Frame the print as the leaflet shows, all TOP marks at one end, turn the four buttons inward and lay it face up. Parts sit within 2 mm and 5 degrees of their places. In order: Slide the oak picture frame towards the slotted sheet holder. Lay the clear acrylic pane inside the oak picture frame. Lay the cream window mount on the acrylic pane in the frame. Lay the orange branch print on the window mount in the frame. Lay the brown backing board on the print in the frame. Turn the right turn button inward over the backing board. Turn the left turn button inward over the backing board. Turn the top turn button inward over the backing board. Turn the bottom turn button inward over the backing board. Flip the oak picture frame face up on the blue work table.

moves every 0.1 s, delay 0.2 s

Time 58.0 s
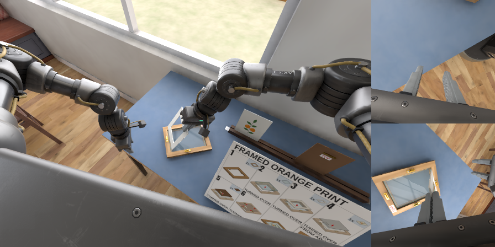C557 R504638331458591502412460476002e590559310 L443666324500600500521500402040e393561329

R499512499
R500507498
R500503497
R500501497
R499500501497500499500
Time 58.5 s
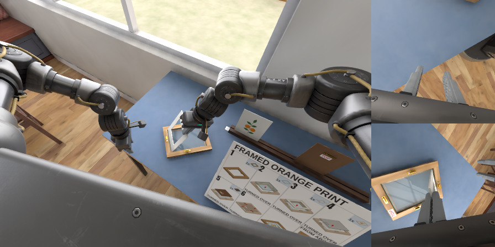C557 R504644331458591502412460476002e589564310 L443666324500600500521500402040e393561329

R498501506494500499500
R497501510491500498500
R496501511492500498500
R496501507
R498502503499500500537
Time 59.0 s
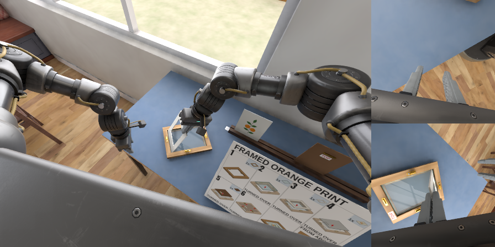C557 R503644333460591494411459480002e585563311 L443666324500600500521500402040e393561329

hold
hold
hold
hold
hold
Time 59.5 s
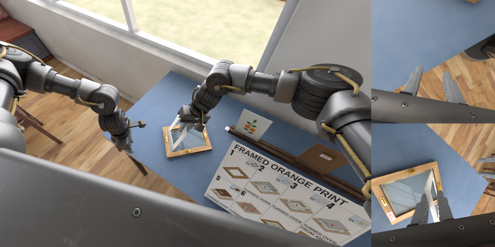C557 R502645334460591492411459480025e581563311 L443666324500600500521500402040e393561329

R500501499
R505503500e503498500
R510507502
R517512504
R521518504
